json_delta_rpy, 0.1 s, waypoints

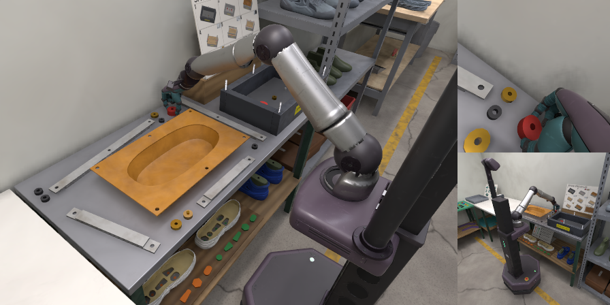R 758 -33 838, 0 0 -100, 100 0 0, 21, tips 15 22 124, 15 72 125, 6 44 74, -10 40 66, -22 39 59. Base. Camera -4 711 1509, 42 -64 -64, -81 -59 7

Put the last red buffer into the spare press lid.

{"arm": {"position": {"x": 0.0, "y": 0.0, "z": 2.0}, "rotation": {"roll": 0.1, "pitch": 0.0, "yaw": 0.0}, "grip": 0.05, "thumb": {"thumb_x": 1.0, "thumb_y": 11.0, "thumb_z": -2.0}, "index": {"index_x": 2.0, "index_y": -15.0, "index_z": -3.0}, "middle": {"middle_x": 0.0, "middle_y": 0.0, "middle_z": -2.0}, "ring": {"ring_x": 0.0, "ring_y": 0.0, "ring_z": -3.0}, "little": {"little_x": 1.0, "little_y": 0.0, "little_z": -2.0}}, "base": {"forward": 0.3, "left": -0.5, "turn_left": 0.0}}
